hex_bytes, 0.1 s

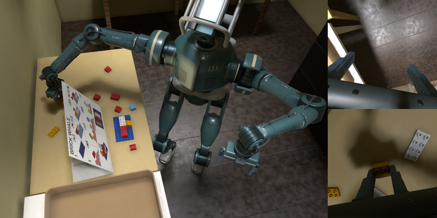R -529 1242 956, -1 100 0, 31 0 95, 31. L 300 941 434, 0 100 0, 94 0 -33, 110. Base. Camera 1292, 3 81 59, 100 -4 0

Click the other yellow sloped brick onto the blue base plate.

79B8827E58077F762AFEC800800800800800800000800800800
